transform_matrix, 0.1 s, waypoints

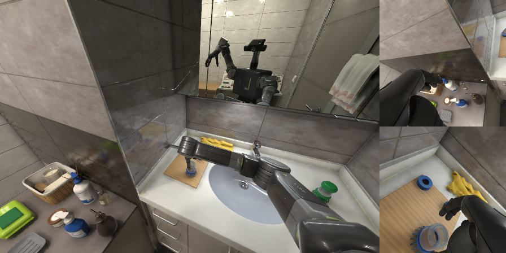R 541 -187 93, 0 0 -100, 84 -55 0, 65, tips 12 7 124, 24 86 125, 7 87 125, -10 41 61, -22 41 55. L 276 246 479, 0 0 -100, -100 0 0, 96, tips 15 12 123, 21 -106 124, 4 -106 125, -13 -107 122, -28 -104 102. Base. Head -18 31. Camera 80 -28 616, 81 -27 -52, -32 -95 0
right matrix: 0.549 0.836 -0.005 0.541 0.836 -0.549 0.000 -0.187 -0.003 -0.004 -1.000 0.093; gripper: 0.065; thumb: 0.012 0.007 0.124; index: 0.024 0.086 0.125; middle: 0.007 0.087 0.125; ring: -0.010 0.041 0.061; little: -0.022 0.041 0.055
left matrix: 0.002 -1.000 -0.001 0.276 -1.000 -0.002 -0.003 0.246 0.003 0.001 -1.000 0.479; gripper: 0.096; thumb: 0.015 0.012 0.123; index: 0.021 -0.106 0.124; middle: 0.004 -0.106 0.125; ring: -0.013 -0.107 0.122; little: -0.028 -0.104 0.102
base: 0.000 0.000 0.000
head: -0.321 0.538

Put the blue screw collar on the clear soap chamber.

right matrix: 0.477 0.879 -0.005 0.571 0.879 -0.477 -0.001 -0.190 -0.003 -0.004 -1.000 0.116; gripper: 0.066; thumb: 0.014 0.007 0.124; index: 0.024 0.087 0.125; ring: -0.010 0.040 0.062; little: -0.022 0.039 0.058
left matrix: 0.002 -1.000 0.001 0.276 -1.000 -0.002 -0.001 0.246 0.001 -0.001 -1.000 0.479
base: 0.000 0.000 0.001
head: -0.318 0.537
